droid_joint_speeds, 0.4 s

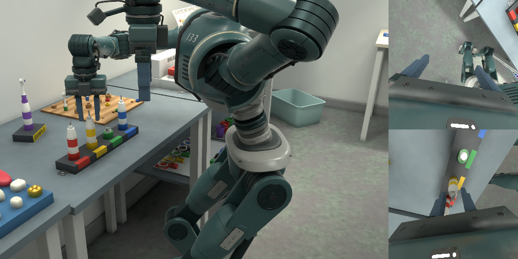R joints 79 18 -75 100 -99 103 168, 418 -21 927, 0 0 -100, -100 -3 0, 36. L joints 32 121 4 127 135 -101 33, 233 345 1138, 0 0 -100, 0 -100 0, 110. Torso joints 350. Base. Camera 199 1117 1381, -7 -91 -40, -100 8 1

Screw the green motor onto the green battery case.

[0.31, 0.01, -0.09, -0.03, 0.29, -0.04, 0.03, 0.68, -0.02, 0.02, 0.03, -0.03, 0.02, -0.01, -0.01, 0.00, -0.009, 0.000, 0.000, 0.000]
